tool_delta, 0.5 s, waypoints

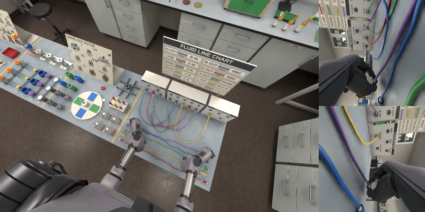R 354 902 -13, 75 63 -21, 44 -23 87, 0, tips 13 36 124, 21 58 125, 5 44 66, -12 41 59, -27 39 53. L -205 900 225, -65 62 44, -38 23 -90, 0, tips 13 -35 124, 21 -57 125, 5 -44 66, -12 -41 59, -27 -38 53. Base. Camera 926, 0 93 36, 100 0 0

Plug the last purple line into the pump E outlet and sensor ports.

R467506428444515474500t507529487i498470484m500501497r500502497l500501498 L494468397552531512499t507471487i497530484m500499496r500498497l500499498 B500500500
